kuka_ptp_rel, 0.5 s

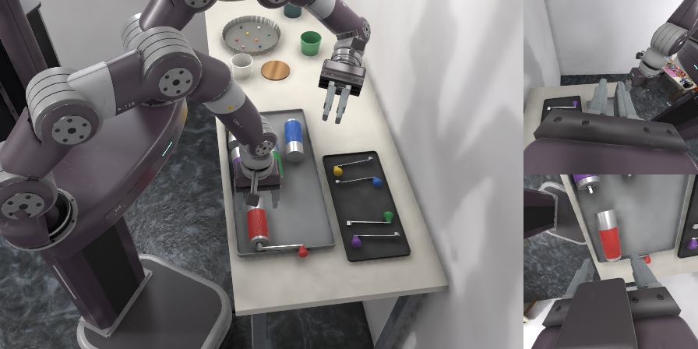R joints -51 43 25 86 0 26 -71, 324 139 135, 0 0 -100, 85 52 0, 68. L joints 46 38 51 49 -128 -100 -143, 421 315 298, 17 -95 -28, -98 -19 7, 17. Torso joints 822. Base. Camera 627 -461 1092, -27 56 -79, 90 44 0

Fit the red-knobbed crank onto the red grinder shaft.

END
